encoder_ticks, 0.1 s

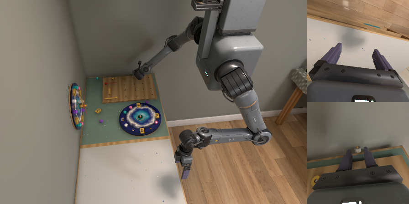R joints 14 48 -50 60 1 -73 -52, 372 -654 35, -2 -84 -54, -100 1 1, 37. L joints -37 10 6 135 11 -93 -6, 246 348 171, 9 18 -98, -7 98 18, 94. Torso joints 775. Base. Camera 499 887 1233, -12 -69 -71, -99 15 3
2202,2589,1475,2732,2064,1212,1459,37,1631,2161,2113,3578,2176,986,1984,94,775,0,0,2048

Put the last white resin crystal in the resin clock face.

2212,2585,1454,2694,2075,1255,1461,37,1631,2161,2113,3578,2176,986,1984,94,775,0,0,2048
